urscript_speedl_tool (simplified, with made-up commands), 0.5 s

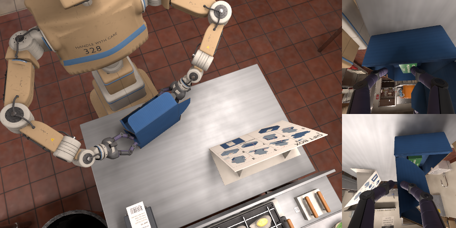R -155 1090 241, 67 62 41, -50 -3 86, 12, tips 0 -18 147, 0 10 147. L -23 1175 445, -62 71 -35, 50 1 -87, 50, tips 0 34 146, 0 -33 146. Base. Camera 2081, 1 95 32, 100 -1 0

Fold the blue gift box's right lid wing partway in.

right: speedl(in_tool([0.024, 0.009, -0.033, 0.00, 0.00, 0.00]), a=5)
right: rq_move(67)
right: set_thumb([0.000, -0.028, -0.003])
right: set_index([0.000, 0.056, -0.011])
left: speedl(in_tool([0.000, 0.000, 0.000, 0.00, 0.00, 0.00]), a=5)
left: rq_move(152)
left: set_thumb([0.000, 0.000, 0.000])
left: set_index([0.000, 0.000, 0.000])
set_base([0.000, 0.000, 0.000])
